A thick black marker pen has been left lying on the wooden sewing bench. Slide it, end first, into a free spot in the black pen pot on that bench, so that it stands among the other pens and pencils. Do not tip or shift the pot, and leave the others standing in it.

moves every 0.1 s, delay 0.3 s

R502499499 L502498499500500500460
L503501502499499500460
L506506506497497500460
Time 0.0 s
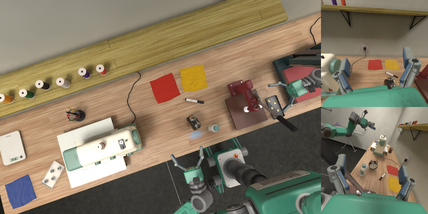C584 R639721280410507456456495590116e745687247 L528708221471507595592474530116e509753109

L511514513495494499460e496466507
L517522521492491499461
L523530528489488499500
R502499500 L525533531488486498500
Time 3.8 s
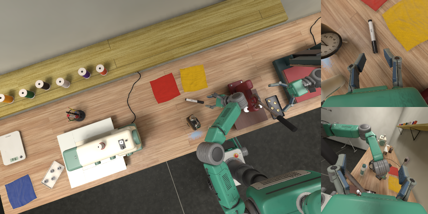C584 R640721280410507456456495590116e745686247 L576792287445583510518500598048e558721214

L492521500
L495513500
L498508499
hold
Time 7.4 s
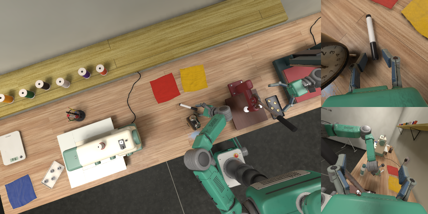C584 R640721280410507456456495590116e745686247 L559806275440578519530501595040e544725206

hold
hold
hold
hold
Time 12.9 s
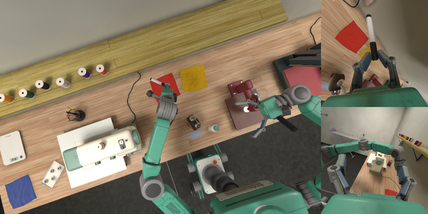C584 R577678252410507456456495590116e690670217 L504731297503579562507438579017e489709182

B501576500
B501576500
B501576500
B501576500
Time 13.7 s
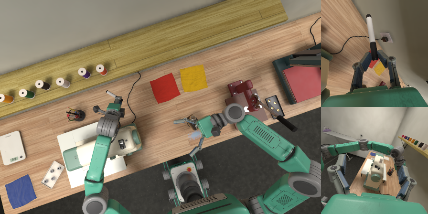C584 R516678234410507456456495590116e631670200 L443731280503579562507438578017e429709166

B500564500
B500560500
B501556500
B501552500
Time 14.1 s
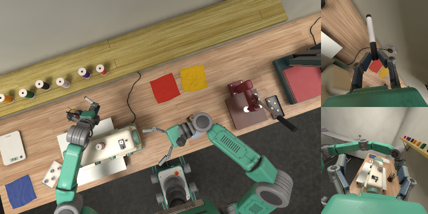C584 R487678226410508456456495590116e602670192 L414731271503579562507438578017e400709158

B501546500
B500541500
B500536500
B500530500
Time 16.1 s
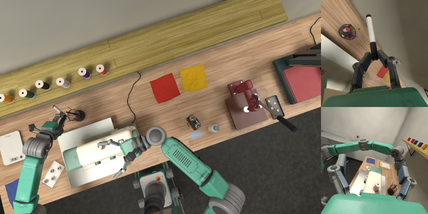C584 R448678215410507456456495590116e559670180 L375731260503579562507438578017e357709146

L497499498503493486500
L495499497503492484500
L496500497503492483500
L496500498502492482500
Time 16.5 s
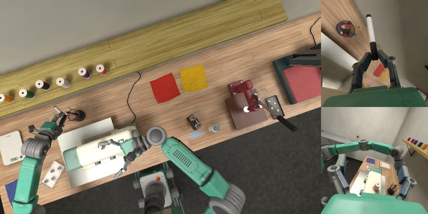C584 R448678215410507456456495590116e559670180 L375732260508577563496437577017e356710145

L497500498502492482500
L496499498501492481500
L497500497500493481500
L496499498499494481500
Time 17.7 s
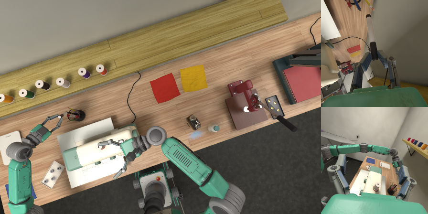C584 R448678215410507456456495590116e559670180 L368734259542559569433470567017e346723139

L500511498
L501505498500500500500
hold
hold
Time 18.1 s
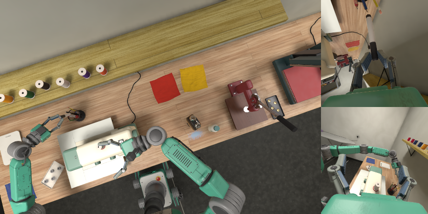C584 R448678215410507456456495590116e559670180 L367739259548555568428481566017e344727139

hold
L502502499
L501507499
L501515498
L500520498
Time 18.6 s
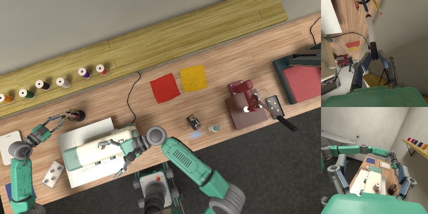C584 R448678215410507456456495590116e559670180 L367740258548556568428481567017e344728138

L499525498
L499527498
L499528498
L499528498500499500500
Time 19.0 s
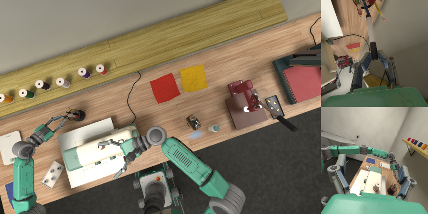C584 R448678215410507456456495590116e559670180 L366746258548556568428481567017e343731137

L499528498
L499528498
L499528498
L499527498
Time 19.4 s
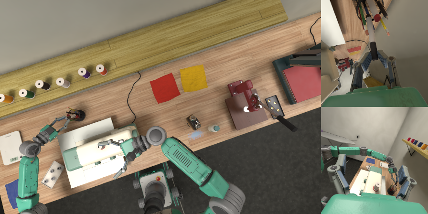C584 R448678215410507456456495590116e559670180 L365759258548556568427481566017e341737136

L500524498
L500519498
L500514498
L500511498
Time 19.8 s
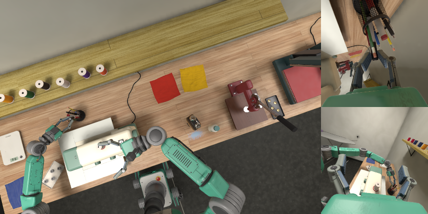C584 R448678215410507456456495590116e559670180 L364771258548556568427482566017e340743135

L501507499
L501503499
L502500499
hold
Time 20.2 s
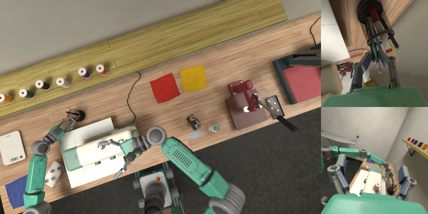C584 R448678215410507456456495590116e559670180 L364779257548556568427481566017e340746135

hold
L502498499500500500510
L502498499500500500507
hold
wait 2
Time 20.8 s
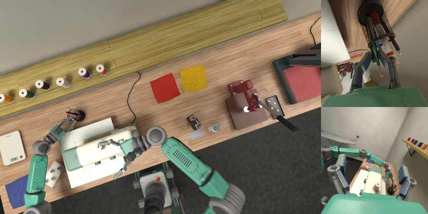C584 R448678215410507456456495590116e559670180 L363780257547556568427481566017e340747135

hold
L501496499
L502491499
L503483499
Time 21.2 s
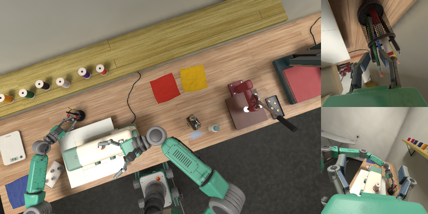C584 R448678215410507456456495590116e559670180 L364780257547556568427481566025e340747135

L503475499
L503469499500500500540e503492505
L502466497500500500540
L498466491500500500540
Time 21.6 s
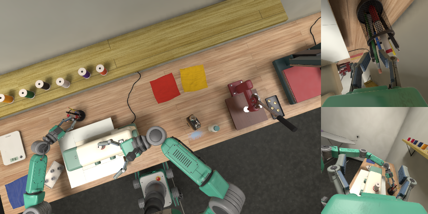C584 R448678215410507456456495590116e559670180 L364778257548556568427482566025e340746135

L491468481500500501540
L486473474500500500540
L483477470500500500540
L484482473500501500536
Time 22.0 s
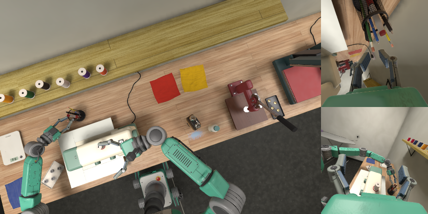C584 R448678215410507456456495590116e559669180 L364765256548556568427482566025e339741134

L489487480
L495493489
L500496496500500500500
hold
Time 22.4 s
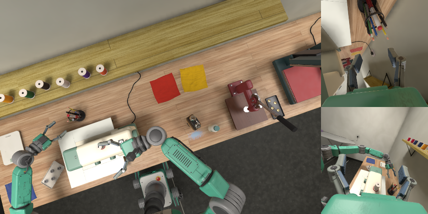C584 R448678215410507456456495590116e559669180 L357756245547556568427481566074e334737124

hold
hold
hold
hold
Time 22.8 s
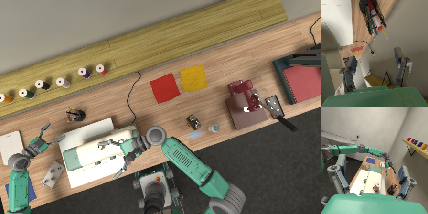C584 R448678215410507456456495590116e559669180 L355754243548556568427481566091e332736121

hold
hold
hold
hold
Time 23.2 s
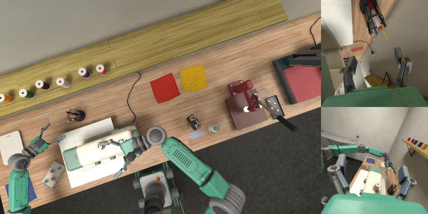C584 R448678215410507456456495590116e559669180 L355754243548556568427482566091e333736121

hold
hold
hold
hold
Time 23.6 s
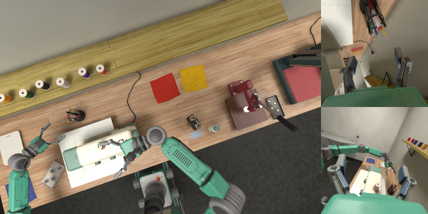C584 R448678215410507456456495590116e559669180 L355754243548556568427482566091e333736121

done
